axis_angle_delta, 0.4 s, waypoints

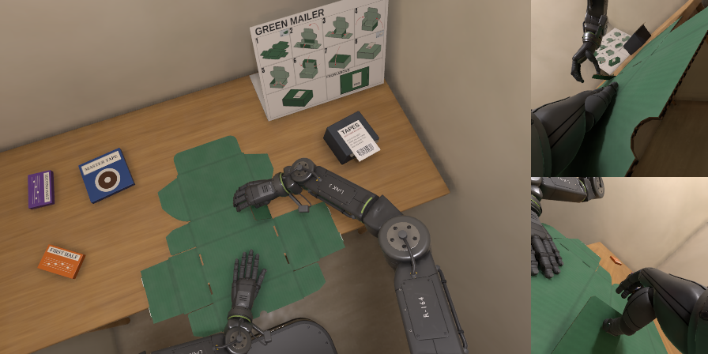R 599 -64 863, 4 42 -91, 9 90 42, 45, tips 13 10 104, 18 68 105, 3 68 105, -10 68 102, -24 70 92. L 413 -1 757, 35 -18 -92, -82 43 -39, 26, tips 47 -87 62, 23 -122 80, 4 -131 84, -15 -123 81, -33 -104 71. Base. Camera 354 -27 1788, 32 -11 -94, -35 -94 0

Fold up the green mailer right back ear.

right position: 0.0 2.7 -3.2; rotation: -0.99 0.05 0.11 4.8; gripper: 4.3; thumb: 0.0 0.1 0.0; index: 0.0 0.0 0.0; middle: 0.0 0.0 0.0; ring: 0.0 0.0 0.0; little: 0.0 0.0 0.0
left position: 0.0 0.0 -0.3; rotation: 0.37 0.93 -0.07 1.0; gripper: 2.3; thumb: 0.0 0.0 0.0; index: 0.0 0.4 0.4; middle: 0.0 0.3 0.3; ring: 0.0 0.3 0.1; little: 0.0 0.0 0.0
base: 0.0 0.0 0.0
